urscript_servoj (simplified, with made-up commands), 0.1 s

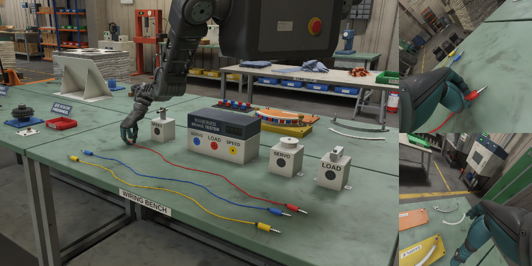R joints -4 122 1 126 -85 96 -28, 363 -459 431, 8 3 -100, -42 -91 -6, 96, tips 15 -12 123, 21 106 124, 4 106 125, -13 107 122. L joints 33 -1 -7 44 -25 -94 116, 558 292 16, -1 -9 -100, 33 -94 9, 8, tips 15 -35 124, 24 -60 125, 7 -56 125, -10 -41 60. Torso joints 503. Base. Camera -854 689 536, 84 -43 -32, -45 -89 1
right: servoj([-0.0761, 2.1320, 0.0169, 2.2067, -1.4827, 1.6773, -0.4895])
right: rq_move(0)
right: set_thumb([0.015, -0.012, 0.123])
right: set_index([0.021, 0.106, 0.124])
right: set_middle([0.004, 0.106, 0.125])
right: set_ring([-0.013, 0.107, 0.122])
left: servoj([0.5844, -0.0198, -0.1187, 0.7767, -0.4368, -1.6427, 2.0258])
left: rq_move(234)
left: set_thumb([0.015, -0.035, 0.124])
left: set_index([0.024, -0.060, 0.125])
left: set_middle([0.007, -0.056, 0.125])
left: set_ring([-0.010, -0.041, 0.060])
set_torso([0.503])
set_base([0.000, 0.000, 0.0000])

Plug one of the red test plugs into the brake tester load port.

left: servoj([0.5094, -0.0008, -0.1296, 0.9148, -0.4364, -1.6533, 1.9807])
left: rq_move(255)
left: set_thumb([0.017, -0.055, 0.116])
left: set_index([0.022, -0.050, 0.122])
left: set_middle([0.006, -0.047, 0.120])
left: set_ring([-0.010, -0.042, 0.057])
set_base([0.000, 0.000, 0.0002])
